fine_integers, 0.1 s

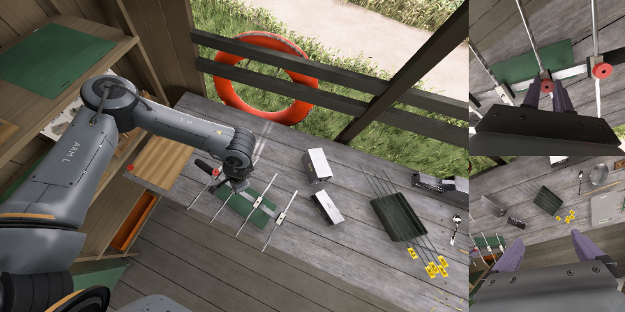R 538 -525 488, 1 1 -100, -10 -100 -1, 94. L 404 100 124, 0 0 -100, 65 76 0, 27. Base. Camera 217 25 800, 40 18 -90, 40 -91 0
53793,-52471,48754,-31298,1560,-216,9400,40394,10029,12403,-10843,-29484,-57,2704,0,0,0

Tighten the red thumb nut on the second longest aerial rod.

53813,-52466,48785,-31299,1563,-220,9400,40487,10070,12404,-12263,-28926,-57,1578,5,1,0
